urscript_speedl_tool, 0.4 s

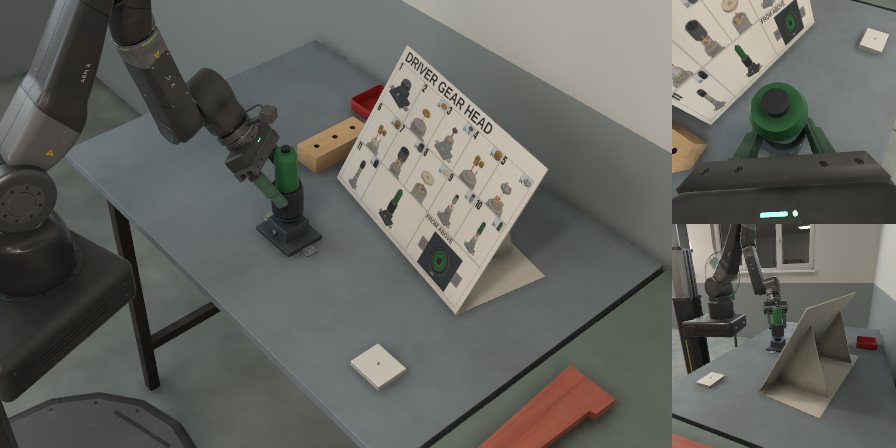R -89 1131 1339, 60 78 -18, -29 0 -96, 58. Base. Camera 2022, 0 67 74, 100 0 0

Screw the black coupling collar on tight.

speedl(in_tool([0.002, -0.003, 0.002, -0.31, 0.02, 0.39]), a=5)
rq_move(143)
set_base([0.000, 0.000, 0.000])
